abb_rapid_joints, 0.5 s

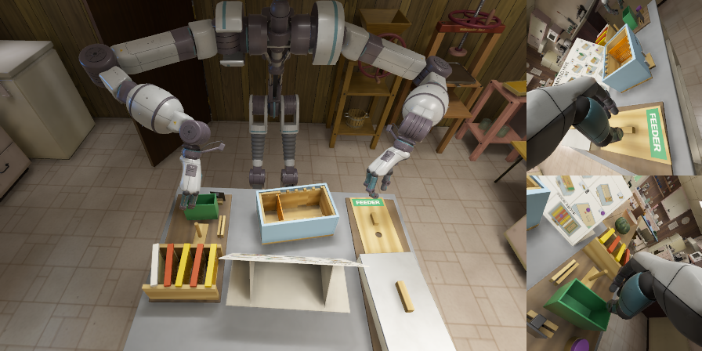R joints 104 69 -104 128 33 -73 64, 607 -337 145, 1 -31 -95, 100 3 0, 18, tips 22 39 153, 30 77 154, 6 77 154. L joints 25 73 -13 122 77 -55 -34, 567 364 150, 22 14 -97, -47 88 2, 31, tips 21 -32 153, 30 -84 155, 6 -84 154. Torso joints 502. Base. Camera 1238 -70 954, -68 0 -73, 1 100 0
T_ROB_R: MoveAbsJ [103.8,69.4,-104.2,127.9,33.3,-73.2,64.4], vmax, fine, tool0;
T_ROB_R: g_MoveTo 17.7;
T_ROB_R: Set_thumb [21.7,39.0,153.0];
T_ROB_R: Set_index [29.9,77.4,153.9];
T_ROB_R: Set_middle [5.8,76.9,154.3];
T_ROB_L: MoveAbsJ [24.6,72.6,-12.7,122.1,77.2,-54.7,-34.3], vmax, fine, tool0;
T_ROB_L: g_MoveTo 31.4;
T_ROB_L: Set_thumb [21.4,-31.9,153.2];
T_ROB_L: Set_index [29.7,-83.6,154.7];
T_ROB_L: Set_middle [6.0,-83.8,154.2];
Set_torso [501.8];
Set_base [0.0,0.0,0.0];

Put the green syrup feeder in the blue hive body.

T_ROB_R: MoveAbsJ [103.2,68.3,-104.2,128.2,32.6,-74.1,65.6], vmax, fine, tool0;
T_ROB_R: g_MoveTo 18.3;
T_ROB_R: Set_thumb [22.0,39.6,153.1];
T_ROB_R: Set_index [30.5,78.0,153.7];
T_ROB_R: Set_middle [5.8,76.9,154.2];
T_ROB_L: MoveAbsJ [24.7,72.6,-12.7,122.1,77.3,-54.7,-34.3], vmax, fine, tool0;
T_ROB_L: g_MoveTo 31.0;
T_ROB_L: Set_thumb [21.8,-32.4,152.8];
T_ROB_L: Set_index [29.6,-83.4,154.8];
T_ROB_L: Set_middle [6.0,-84.0,154.3];
